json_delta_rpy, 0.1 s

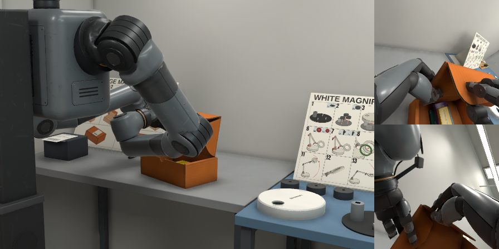R 577 39 204, 91 -15 -40, 39 -5 92, 0, tips 17 37 123, 24 53 124, 6 55 124, -14 43 56. L 622 41 121, -25 -86 -44, -96 15 24, 2, tips 16 -31 123, 24 -49 124, 6 -50 124, -14 -43 56. Base. Camera -765 -1060 494, 77 60 -19, 62 -79 1

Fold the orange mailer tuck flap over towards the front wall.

{"right": {"position": {"x": -1.1, "y": 0.1, "z": -0.5}, "rotation": {"roll": 0.1, "pitch": 0.5, "yaw": -0.4}, "thumb": {"thumb_x": -1.0, "thumb_y": -9.1, "thumb_z": 2.0}, "index": {"index_x": 0.0, "index_y": 4.9, "index_z": 1.0}, "middle": {"middle_x": 0.0, "middle_y": 5.9, "middle_z": 1.0}}, "left": {"position": {"x": -2.6, "y": 1.2, "z": 0.2}, "rotation": {"roll": -0.3, "pitch": -3.7, "yaw": -1.0}, "grip": 0.00, "thumb": {"thumb_x": -0.8, "thumb_y": 10.0, "thumb_z": 2.0}, "index": {"index_x": 0.0, "index_y": -5.1, "index_z": 1.1}, "middle": {"middle_x": 0.0, "middle_y": -5.8, "middle_z": 2.0}}}
